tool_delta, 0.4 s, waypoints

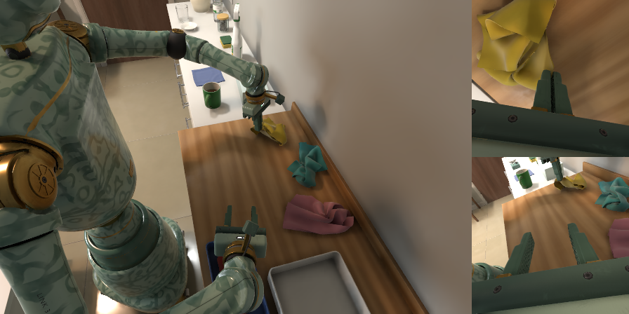R 8 603 327, 4 32 95, 100 1 -5, 49. L 77 689 726, 11 99 -7, -57 0 -82, 2. Base. Camera 767, -1 77 64, 100 1 0

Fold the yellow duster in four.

R500500500 L501504484499503502499 B500500500
